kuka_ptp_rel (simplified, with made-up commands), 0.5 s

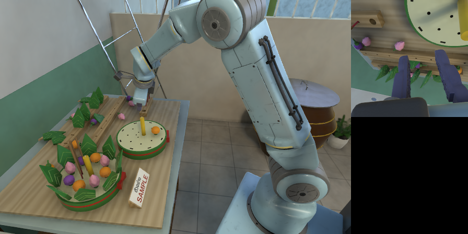R joints -21 27 -30 101 5 43 118, 612 -30 165, 32 -10 -94, -53 80 -26, 32. Torso joints 441. Base. Camera 121 448 547, 47 -68 -56, -82 -57 1

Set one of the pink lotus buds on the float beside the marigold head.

PTP_REL {A1 0.66, A2 8.24, A3 -0.57, A4 -1.26, A5 20.64, A6 -22.38, A7 19.74}
